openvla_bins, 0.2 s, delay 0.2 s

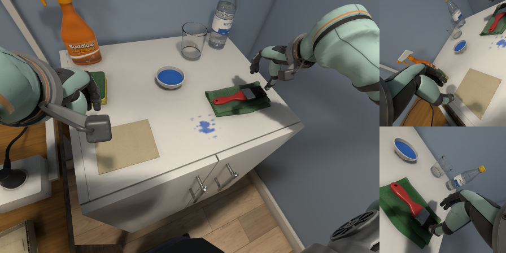R 190 -130 480, -2 48 88, -37 -82 44, 51, tips 12 8 105, 18 71 105, 4 71 105. L -162 -17 292, -14 52 84, 8 86 -51, 30, tips 13 -18 104, 18 -60 106, 3 -61 105. Camera 390, 14 -54 -83

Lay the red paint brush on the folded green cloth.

150 125 111 128 128 128 160 128 128 128 128 128 128 128 128 128 128 128 128 128 128 128 95 128 128 128 128 128 128 128 128 128
